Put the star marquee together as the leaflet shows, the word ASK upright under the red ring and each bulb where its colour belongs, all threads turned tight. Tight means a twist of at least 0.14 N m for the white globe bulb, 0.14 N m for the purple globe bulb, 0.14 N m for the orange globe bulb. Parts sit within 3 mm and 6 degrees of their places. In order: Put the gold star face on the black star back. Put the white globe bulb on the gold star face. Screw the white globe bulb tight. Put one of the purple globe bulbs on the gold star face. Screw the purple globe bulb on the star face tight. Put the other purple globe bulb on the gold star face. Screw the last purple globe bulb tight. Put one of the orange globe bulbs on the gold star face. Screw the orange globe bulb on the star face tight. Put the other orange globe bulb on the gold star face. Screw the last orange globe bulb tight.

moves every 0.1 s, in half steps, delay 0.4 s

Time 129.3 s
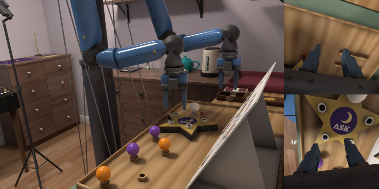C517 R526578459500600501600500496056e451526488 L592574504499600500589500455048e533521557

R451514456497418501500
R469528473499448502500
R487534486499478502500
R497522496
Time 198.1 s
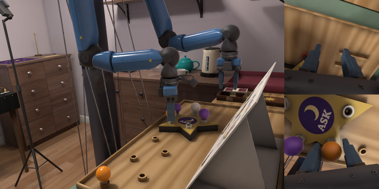C517 R525588465500600500490500400049e449526489 L592574504499600500589500455048e533521557

R500498500500384500500
R500500500500384500500
R500500500500382500500
R499498502502382501500
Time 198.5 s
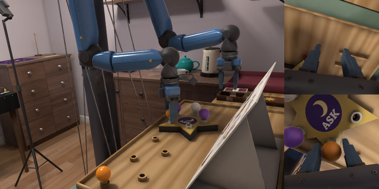C517 R525589465500600500538500407049e449526489 L592574504499600500589500455048e533521557

R499498502502384501500
R500500500500382500500
R500500500500382500500
R500498500500384500500
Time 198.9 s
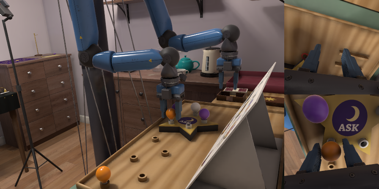C517 R525588465500600500596500471049e449526489 L592574504499600500589500455048e533521557

R500498500500384500500
R498500499500382500500
R498500499500382500500
R500498500500384500500
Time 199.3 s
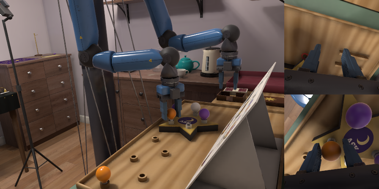C517 R525588465500600500582500557049e449526489 L592574504499600500589500455048e533521557

R500498500500384500500
R500500500500382500500
R500500500500384500500
R500498500500382500500
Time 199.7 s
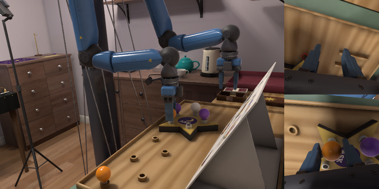C517 R525588465500600500507500600049e449526489 L592574504499600500589500455048e533521557

R500498500500382500500
R500500500500384500500
R499500502500384500500
R500498500500382500500
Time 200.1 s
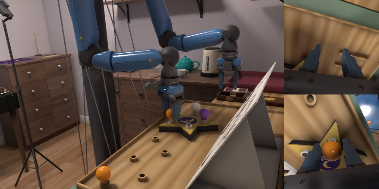C517 R525588465500600500427500568049e449526489 L592574504499600500589500455048e533521557

R500498500500382500500
R500498500500382500500
R500500500500392500496
R500500500500434500500
